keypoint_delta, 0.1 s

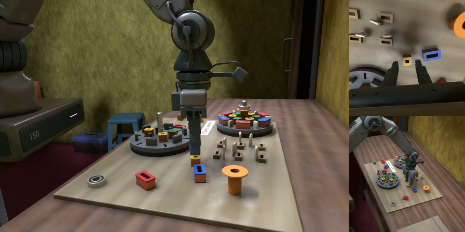R 35 188 486, -1 100 0, -12 0 -99, 35. Camera 1042, -1 25 97, 100 5 0

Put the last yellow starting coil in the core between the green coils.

R502503499
